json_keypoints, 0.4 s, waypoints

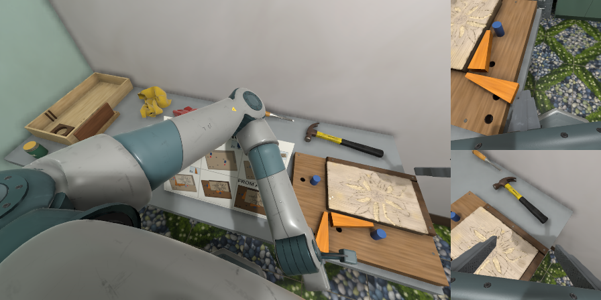R 649 -448 204, 42 33 -85, 61 -79 0, 128. L 288 -202 54, 24 -47 -85, -89 -46 0, 0. Base. Camera 122 26 686, 54 24 -81, 41 -91 0
{"right": {"points": [599.3, -487.2, 305.9, 603.8, -389.6, 204.3, 694.4, -506.6, 203.7]}, "left": {"points": [258.9, -145.4, 156.0, 279.4, -206.6, 54.3, 297.1, -197.3, 54.2]}, "base": [0.0, 0.0, 0.000]}

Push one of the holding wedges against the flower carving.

{"right": {"points": [599.4, -487.3, 306.2, 603.9, -389.7, 204.6, 694.5, -506.7, 204.0]}, "left": {"points": [304.0, -140.5, 155.9, 324.4, -201.7, 54.3, 342.2, -192.4, 54.2]}, "base": [0.0, -0.1, 0.000]}
